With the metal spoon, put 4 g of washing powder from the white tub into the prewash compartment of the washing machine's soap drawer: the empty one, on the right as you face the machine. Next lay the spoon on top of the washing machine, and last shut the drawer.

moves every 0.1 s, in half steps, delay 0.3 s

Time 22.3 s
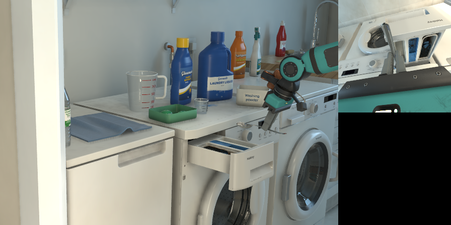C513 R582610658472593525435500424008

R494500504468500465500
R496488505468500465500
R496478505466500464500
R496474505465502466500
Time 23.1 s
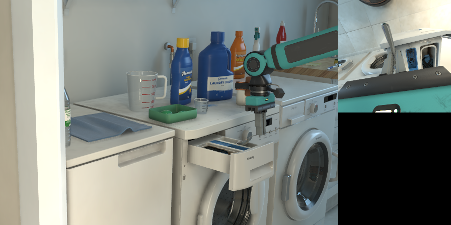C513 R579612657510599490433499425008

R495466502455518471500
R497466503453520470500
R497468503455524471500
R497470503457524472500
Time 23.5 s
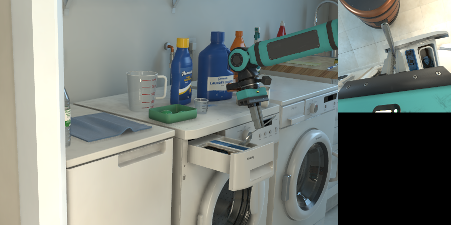C513 R578607658526591467428495430008

R497478501466522477500
R500484500476516485500
R501492498486510491500
hold
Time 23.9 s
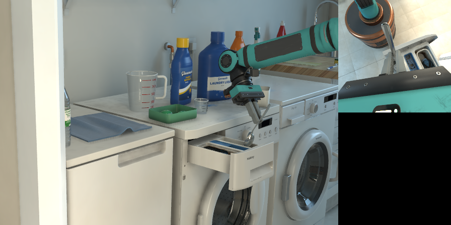C513 R577602658533574442418491443008

hold
R503496499
hold
hold
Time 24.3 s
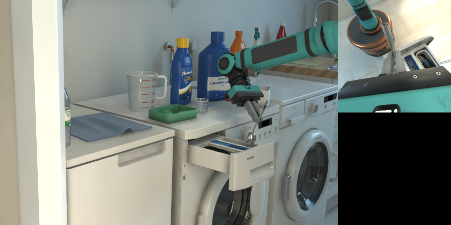C513 R577601658534567434415492448008

hold
R506486496506496506500
R508474495514494514500
R515456495529488525500
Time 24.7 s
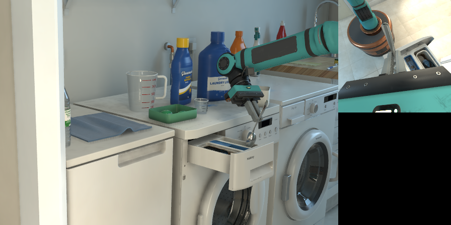C513 R577601658534567434415492448008

R513444505543486535500
R501440543554486539500
R484442586560490539500
R466448622564494536500
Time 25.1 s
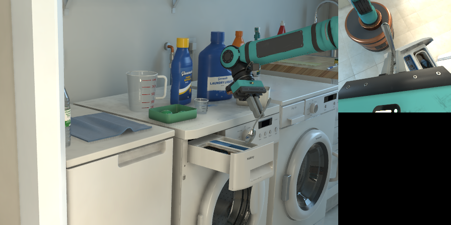C513 R578597658530576442418489444008

R460454639562496535500
R456466646560498534500
R453480647558500534500
R450504644554502532500
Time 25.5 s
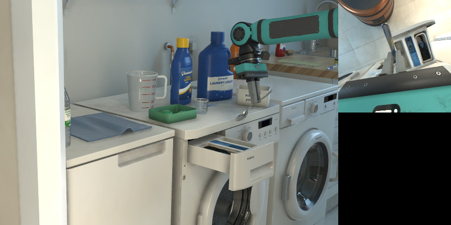C513 R575588672513595473424493436008

R447524640548506532500
R447544634544508531500
R447556630540508530500
R447562621537508528500
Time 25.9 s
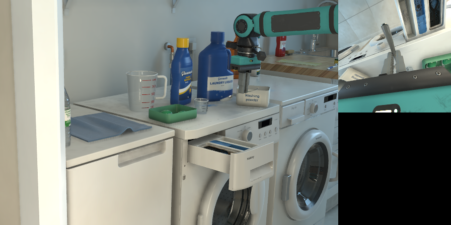C513 R567586697495600505424499435008

R452564615533508527500
R464562587526506522500
R477560558518504515500
R488552528
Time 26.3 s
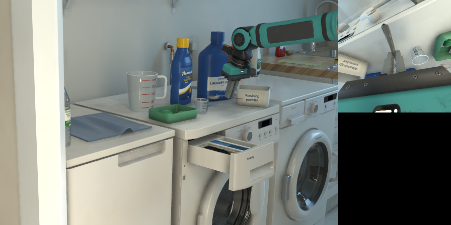C513 R557595719480594527422500438008

R497544509
R499528502
R501512498500500500519
hold
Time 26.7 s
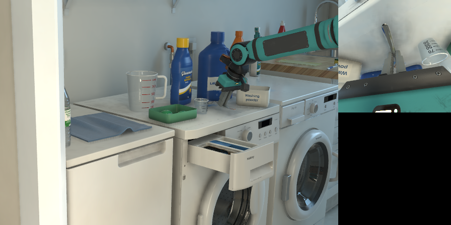C513 R553605728473589536420500440008

hold
R503498499
hold
hold
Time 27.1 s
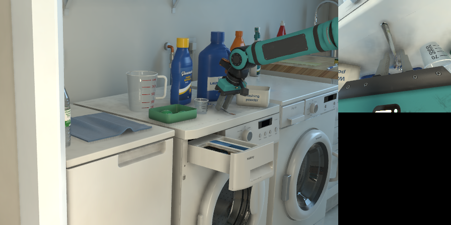C513 R553608729473589536420500440027

R503476499
R504454495
R513432475501498503500
R525430449503496503500
R543452411505494504500
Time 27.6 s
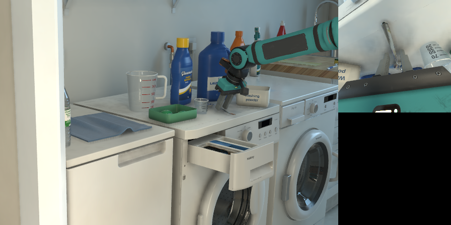C513 R553607729473589536420500440027

R558482383507492505500
R566506364506490506500
R571514358506490506500
R572516356506490506500
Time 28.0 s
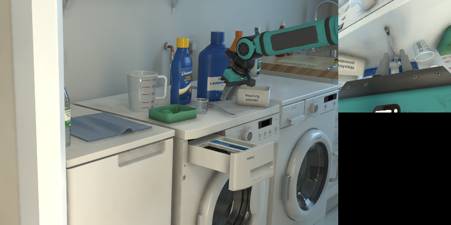C513 R558597719470588537422500438027

R570516355506490506500
R572518356506490506500
R572518356506490506500
R572518356506490506500
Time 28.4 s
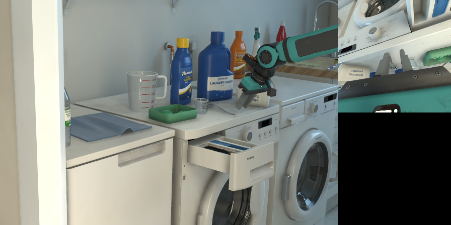C513 R569600695465585539425500433027

R572518356506488506500
R569524357506488506500
R564536364504490506500
R548566385503492503500
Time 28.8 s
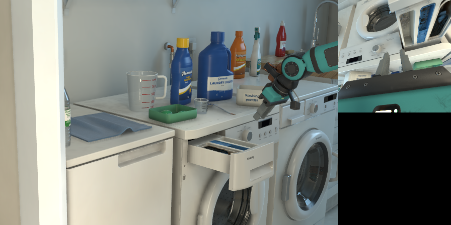C513 R581603671459582541429500429027

R530594413501494503500
R503608452
R483600483
R467568509
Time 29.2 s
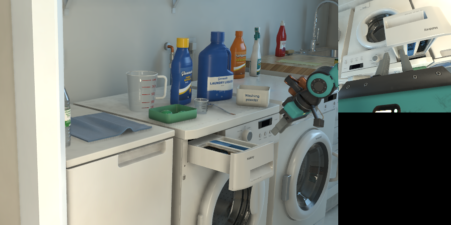C513 R591611649454579541433500425027

R461534526
R451508540500500500500
R446500550
R434498559
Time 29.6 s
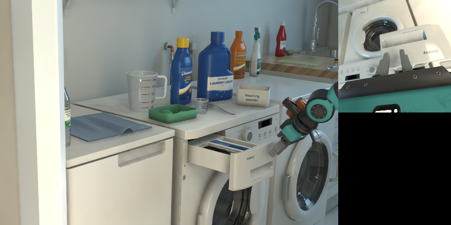C513 R587627646454579541434500425027

R427498565
R424498568
R422498568
R422498568
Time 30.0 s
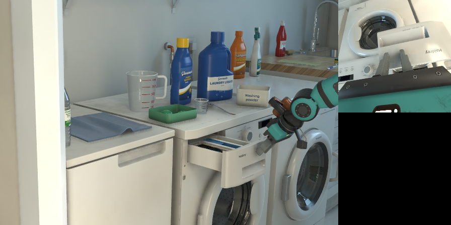C513 R578627655454579540434500425027

R422498568
R424498568
R427496565
R439496557
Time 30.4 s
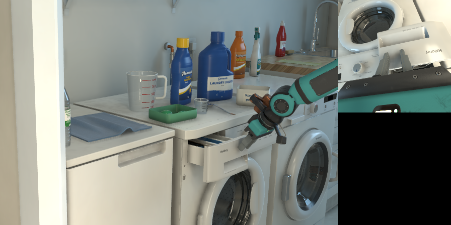C513 R564627666454579540434500425027

R453496542
R465496532
R475496523
R484496515
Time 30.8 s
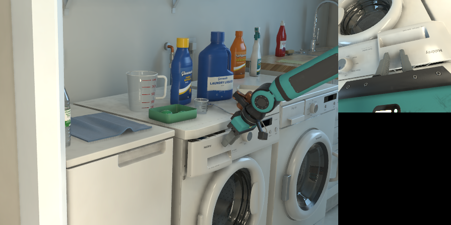C513 R552627677454579540434500425027

hold
hold
hold
hold
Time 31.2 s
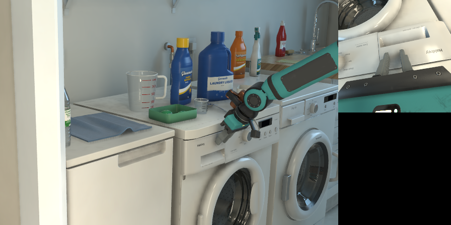C513 R548627681454579540434500425027

hold
R509492493502500501509
R522484480502500501528
R542474462
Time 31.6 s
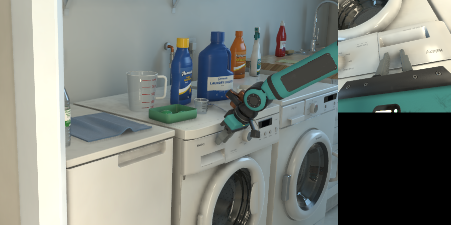C513 R548627681454579540434500425027

R560464447500500500522
R567460439
R569462440500500500508
R556468450
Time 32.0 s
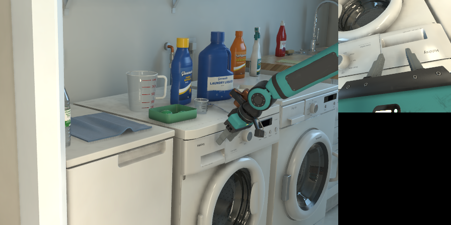C513 R552625677454579541434500425065

R543476464
R525486479
R512492490
hold
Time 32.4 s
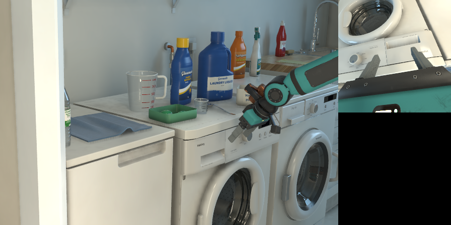C513 R563619668454579541434500425080

hold
hold
hold
hold
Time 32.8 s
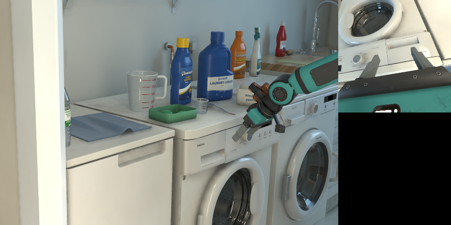C513 R565618666454579541434500425080

hold
hold
hold
hold
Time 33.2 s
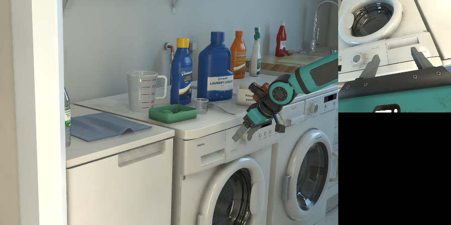C513 R565618666454579541434500425080

hold
hold
hold
hold
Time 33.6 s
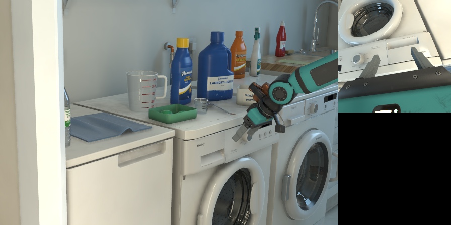C513 R565618666454579541434500425080

done
